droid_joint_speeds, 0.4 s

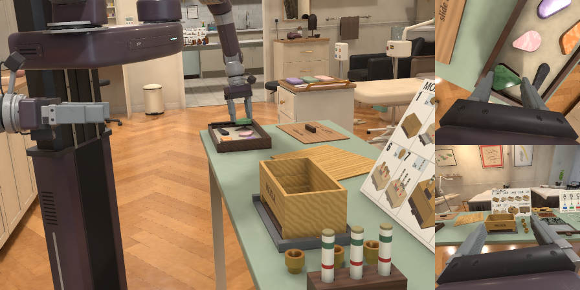R joints 102 70 12 115 -129 -75 159, 201 -337 279, 87 49 -7, 49 -86 13, 94. L joints 84 74 24 59 18 31 38, 140 604 59, 14 -12 -98, -67 -74 -1, 58. Torso joints 880. Base. Camera 684 -996 430, -36 89 -27, 93 36 -5

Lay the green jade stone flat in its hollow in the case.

[0.00, 0.00, 0.00, 0.00, 0.00, 0.00, 0.00, 0.00, 0.01, 0.17, -0.03, -0.13, 0.03, -0.01, -0.04, 0.49, 0.000, 0.000, 0.000, 0.000]
